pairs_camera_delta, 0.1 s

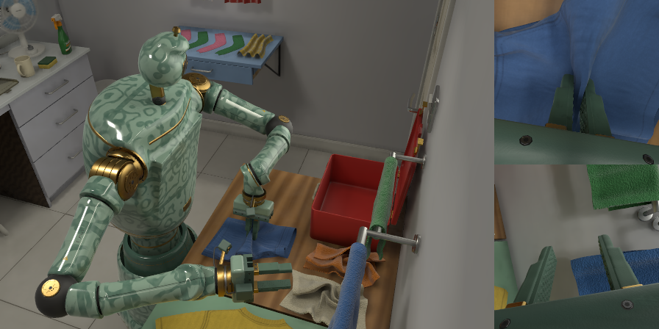R 86 249 988, 100 -5 5, -1 -79 -61, 46. L 15 214 1349, -4 89 45, -94 -19 30, 9. Base. Camera 1026, -4 -79 -61

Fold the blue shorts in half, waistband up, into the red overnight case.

R: position x=+0 y=+0 z=+0 | L: position x=-1 y=-15 z=-11 rotation rx=+0.1 ry=+0.0 rz=+0.0 grip=-4
